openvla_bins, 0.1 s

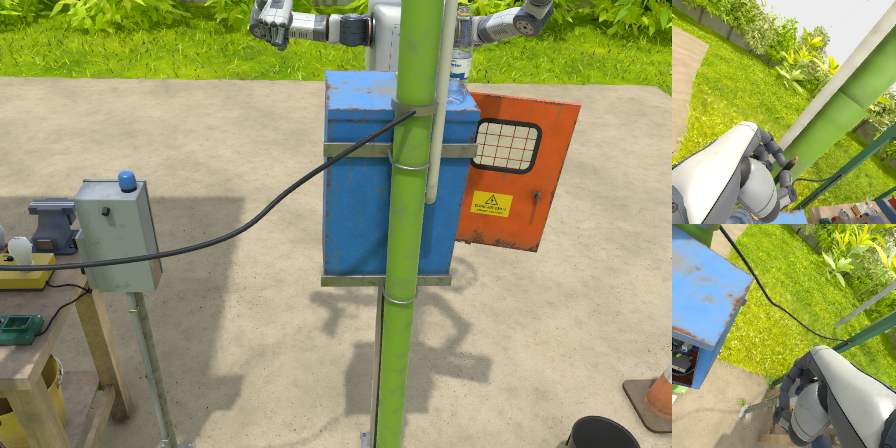R -143 -460 1477, -3 82 57, -21 56 -80, 0, tips 17 36 105, 20 49 106, 7 44 66, -10 42 58, -22 40 53. L 279 -516 1141, -94 32 8, -11 -55 83, 0, tips 18 -33 106, 19 -53 108, 6 -43 68, -10 -42 60, -21 -41 54. Camera 2029, 3 -82 -57

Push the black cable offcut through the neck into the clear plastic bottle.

128 128 128 128 128 128 1 128 128 128 128 128 128 128 127 129 128 128 128 128 128 128 127 133 132 128 128 128 0 128 128 128 128 128 128 128 128 128 128 128 128 128 128 128
